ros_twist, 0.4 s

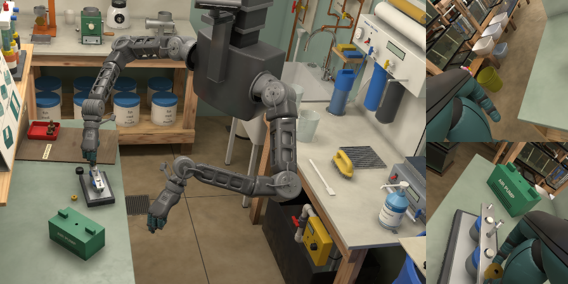R 437 -315 107, -2 0 -100, 73 69 -1, 10, tips 16 29 124, 15 63 125, 7 45 62, -10 43 55. L 553 202 188, 0 0 -100, -98 -18 -1, 16, tips 15 -25 124, 15 -69 126, 7 -43 74, -10 -40 66. Base. Camera 1422 1078 1342, -66 -52 -54, -68 73 12

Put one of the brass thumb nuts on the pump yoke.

right_twist: {linear: {x: 0.003, y: 0.004, z: 0.000}, angular: {x: 0.00, y: -0.03, z: -1.42}}
right_gripper: {position: 0.000}
right_thumb: {thumb_x: 0.000, thumb_y: 0.000, thumb_z: 0.000}
right_index: {index_x: 0.000, index_y: 0.000, index_z: 0.000}
right_middle: {middle_x: 0.000, middle_y: 0.000, middle_z: 0.000}
right_ring: {ring_x: 0.000, ring_y: 0.000, ring_z: 0.000}
left_twist: {linear: {x: 0.000, y: 0.000, z: 0.000}, angular: {x: 0.00, y: 0.00, z: 0.00}}
left_gripper: {position: 0.015}
left_thumb: {thumb_x: 0.000, thumb_y: 0.000, thumb_z: 0.000}
left_index: {index_x: 0.000, index_y: 0.000, index_z: 0.000}
left_middle: {middle_x: 0.000, middle_y: 0.000, middle_z: 0.000}
left_ring: {ring_x: 0.000, ring_y: 0.000, ring_z: 0.000}
cmd_vel: {linear: {x: 0.000, y: 0.000}, angular: {z: 0.000}}
